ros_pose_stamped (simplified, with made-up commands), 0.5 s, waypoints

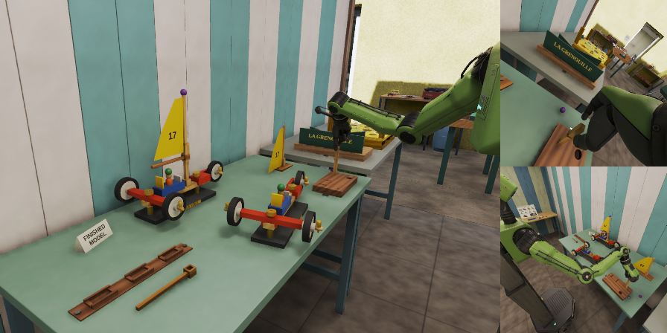R 486 -588 156, 0 0 -100, -17 -99 0, 19, tips 15 23 124, 15 71 125, 6 43 74, -10 40 66. Base. Camera 311 822 493, 36 -88 -31, -92 -39 3
pose: {position: {x: 0.4862, y: -0.5880, z: 0.1563}, orientation: {x: 0.996, y: -0.085, z: 0.001, w: 0.001}}
gripper: {position: 0.0191}
thumb: {thumb_x: 0.0147, thumb_y: 0.0228, thumb_z: 0.1244}
index: {index_x: 0.0154, index_y: 0.0707, index_z: 0.1253}
middle: {middle_x: 0.0058, middle_y: 0.0432, middle_z: 0.0743}
ring: {ring_x: -0.0098, ring_y: 0.0403, ring_z: 0.0659}
base: {forward: 0.0000, left: 0.0000, turn_left: 0.000}

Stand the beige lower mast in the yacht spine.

pose: {position: {x: 0.4863, y: -0.5880, z: 0.1466}, orientation: {x: 0.996, y: -0.085, z: 0.002, w: 0.000}}
gripper: {position: 0.0151}
thumb: {thumb_x: 0.0147, thumb_y: 0.0278, thumb_z: 0.1244}
index: {index_x: 0.0144, index_y: 0.0677, index_z: 0.1253}
middle: {middle_x: 0.0057, middle_y: 0.0432, middle_z: 0.0744}
ring: {ring_x: -0.0098, ring_y: 0.0403, ring_z: 0.0660}
